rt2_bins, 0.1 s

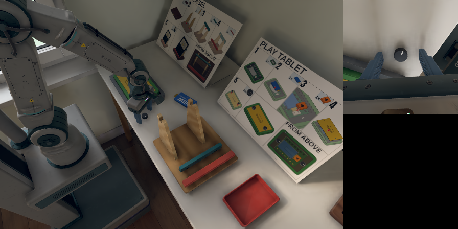R 377 -73 779, -1 0 -100, -90 -43 1, 66. Camera 173 -568 1473, 34 49 -80, 81 -58 -2

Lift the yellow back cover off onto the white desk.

0 130 133 141 128 128 118 102
